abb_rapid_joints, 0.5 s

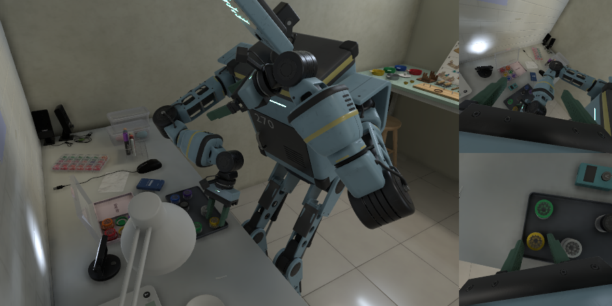R joints 91 14 -102 115 -139 86 93, 376 14 30, 34 7 -94, 23 -97 1, 47. L joints 101 45 -33 127 -78 75 28, 400 93 480, 26 -81 -52, -86 -44 25, 110. Torso joints 423. Base. Camera 845 686 763, -53 -68 -50, -79 61 1
T_ROB_R: MoveAbsJ [90.9,13.6,-101.9,114.9,-139.1,86.4,93.1], vmax, fine, tool0;
T_ROB_R: g_MoveTo 46.9;
T_ROB_L: MoveAbsJ [100.9,45.3,-33.0,127.0,-78.3,75.3,27.5], vmax, fine, tool0;
T_ROB_L: g_MoveTo 110.0;
Set_torso [423.3];
Set_base [0.0,0.0,0.0];

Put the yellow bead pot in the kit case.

T_ROB_R: MoveAbsJ [90.9,13.6,-102.0,114.7,-139.2,86.3,93.1], vmax, fine, tool0;
T_ROB_R: g_MoveTo 28.9;
Set_base [-0.1,0.2,0.0];
